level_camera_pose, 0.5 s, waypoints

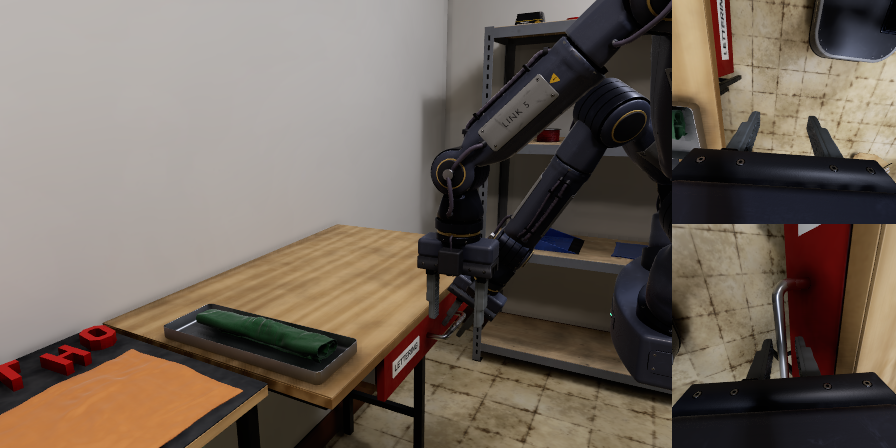R 249 491 1028, -43 86 26, -75 -50 44, 28. L 176 323 718, 0 100 1, 86 0 -51, 60. Base. Camera 1219, -1 24 97, 100 3 0
R562623507457586526425450544028 L544581430500600501586500449060 B500500500

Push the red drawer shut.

R565618506457586526425450544028
